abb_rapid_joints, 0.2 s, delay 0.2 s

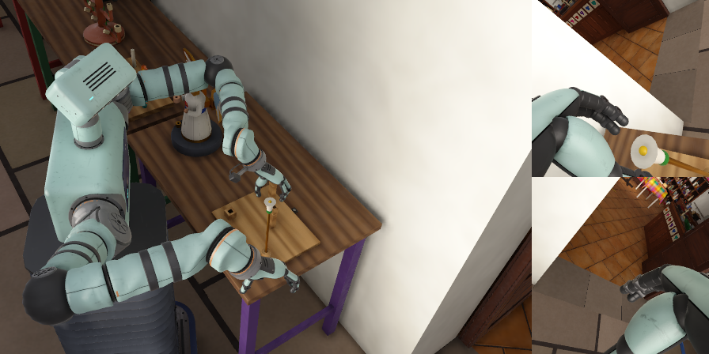R joints 42 128 -27 113 135 -67 36, 374 -425 489, 0 0 -100, 100 0 0, 81, tips 13 -10 103, 18 89 104, 3 90 105. L joints 92 35 -75 107 87 -96 110, 455 -31 315, -1 1 -100, -97 23 1, 50, tips 12 -8 104, 20 -71 105, 6 -71 105. Torso joints 352. Base. Camera 221 -992 1433, 15 67 -73, 99 -15 6
T_ROB_R: MoveAbsJ [42.0,128.4,-26.9,113.3,135.4,-67.0,36.0], vmax, fine, tool0;
T_ROB_R: g_MoveTo 80.6;
T_ROB_R: Set_thumb [12.6,-10.3,103.3];
T_ROB_R: Set_index [17.8,89.0,104.3];
T_ROB_R: Set_middle [3.4,89.6,105.3];
T_ROB_L: MoveAbsJ [91.9,34.9,-75.0,107.1,87.4,-96.3,110.4], vmax, fine, tool0;
T_ROB_L: g_MoveTo 50.3;
T_ROB_L: Set_thumb [12.3,-7.8,104.4];
T_ROB_L: Set_index [20.4,-70.7,105.1];
T_ROB_L: Set_middle [5.9,-70.6,105.1];
Set_torso [351.9];
Set_base [0.0,0.0,0.0];

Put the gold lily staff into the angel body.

T_ROB_R: MoveAbsJ [42.0,128.3,-27.0,113.3,135.4,-67.0,35.9], vmax, fine, tool0;
T_ROB_L: MoveAbsJ [91.5,34.1,-75.2,106.7,86.2,-95.9,110.6], vmax, fine, tool0;
T_ROB_L: g_MoveTo 50.4;
T_ROB_L: Set_thumb [12.5,-7.7,104.0];
T_ROB_L: Set_index [20.4,-70.9,105.1];
T_ROB_L: Set_middle [5.8,-70.8,105.1];
Set_base [-0.1,0.1,0.0];
